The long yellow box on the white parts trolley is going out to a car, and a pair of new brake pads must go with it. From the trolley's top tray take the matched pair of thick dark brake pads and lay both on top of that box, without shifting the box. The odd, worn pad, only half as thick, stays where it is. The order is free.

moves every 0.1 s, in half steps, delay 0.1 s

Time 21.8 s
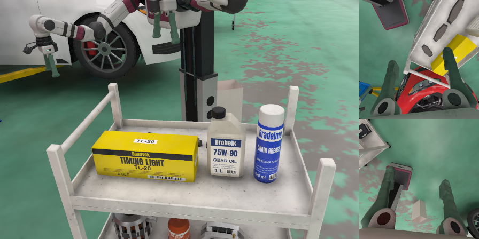C528 R350605581500600500442500582100e399567614 L484557510500600500558500418100e537525498

hold
L500502500500498500500
L496508497504488501500
L489518492510472504500
L485532483513454504500
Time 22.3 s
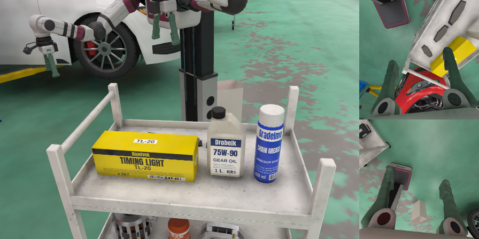C528 R350605582500600500442500582100e399567614 L483559509499600503566503425100e537527498

L484546473517436505500
L486560463520420503500
L496574451520404501500
L508590441519392497500
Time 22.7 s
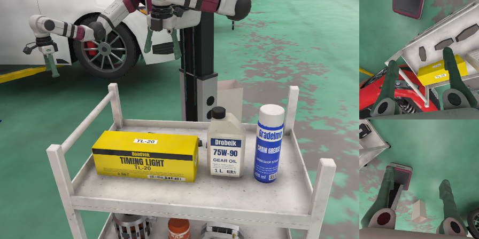C528 R350605581500600500442500582100e399567614 L480570503492599514593512466100e540531499

L528602432515386492500
L553612426512382488500
L580614424507382483500
L601610430501388480500
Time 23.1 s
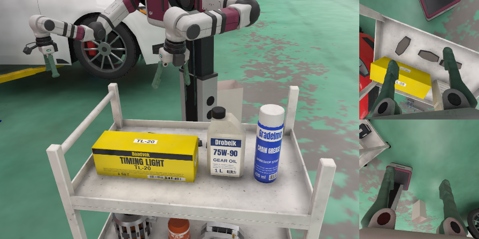C528 R350605581500600500442500582100e399567614 L491597486486598515580502560100e551537506

L618602439495396479500
L624586452492408478500
L620568464491424480500
L604550475491440484500
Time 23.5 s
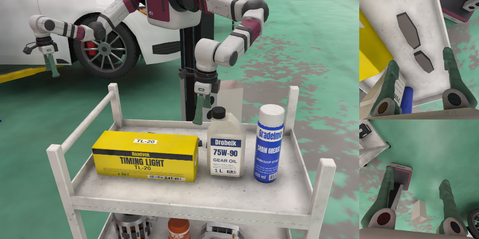C528 R350605581500600500442500582100e399567614 L514614476493600506528496596100e557539510

L578534485492458486500
L544516491493476491500
L517504497
hold
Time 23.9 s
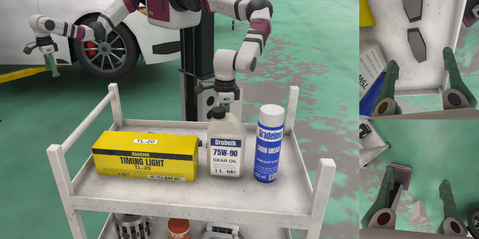C528 R350605581500600500442500582100e399567614 L529621473500600500500500600100e561538514

L498500500
hold
L500502500500500500476
L500518498
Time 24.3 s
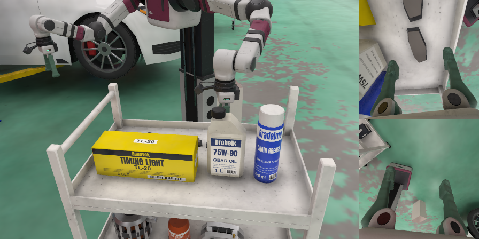C528 R350605582500600500442500582100e399567614 L528621473500600500501500600100e561538514

L498538498
L496552499
L498556500500500500500
L500548500
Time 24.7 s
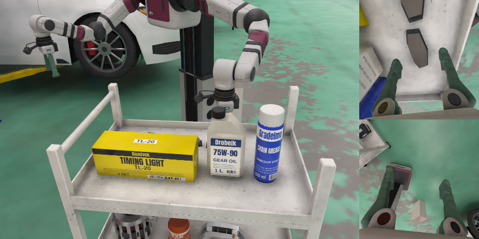C528 R350605581500600500442500582100e399567614 L528631472500600500500500600076e559551516

L500538500500500500460
L500526500
L500516500
hold
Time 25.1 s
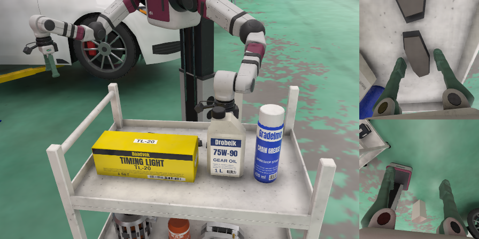C528 R350605581500600500442500582100e399567614 L528638472500600501500499600060e557556517

hold
hold
L498482502500500500490
L492462501500500500490
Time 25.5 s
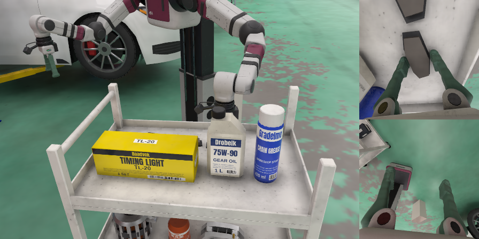C528 R350605581500600500442500582100e399567614 L528638472500600501500499600049e557557517

L478442500498502500490
L461428502498504500500
L441426502500506500500
L425432501502506500500
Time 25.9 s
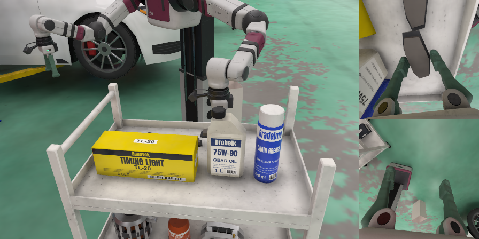C528 R350605581500600500442500582100e399567613 L520623472500600499503501600049e558546513

L416440492502506500500
L414448483500508500500
L416456469500508500500
L421460454500508500500
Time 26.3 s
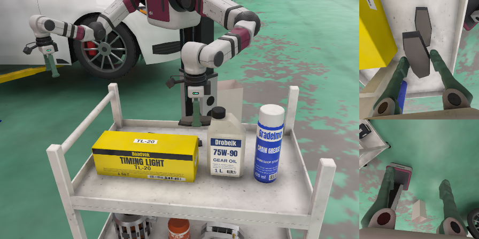C528 R350605581500600500442500582100e399567614 L504613469500600500508500600049e551548508

L430466437498508500500
L438474424498508502500
L450482423498508502500
L461488429496508499500
